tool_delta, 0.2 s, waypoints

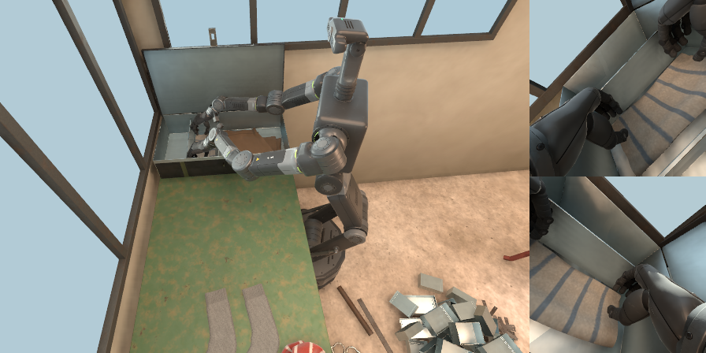R -360 1075 1217, -12 99 -1, -99 -12 -9, 31, tips 15 24 124, 21 69 125, 3 72 126, -13 69 122, -27 71 109. L -340 1073 1023, -12 99 3, 98 12 -17, 31, tips 15 -24 124, 21 -69 125, 4 -72 125, -12 -72 121, -27 -71 109. Base. Camera 1933, 0 77 64, 100 0 0

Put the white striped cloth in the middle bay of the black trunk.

R500503491500500499501t500500500i500501500m501502500r500500500l499500501 L497498492499500499501t500500500i500499500m500500501r500502500l500501500 B500500500
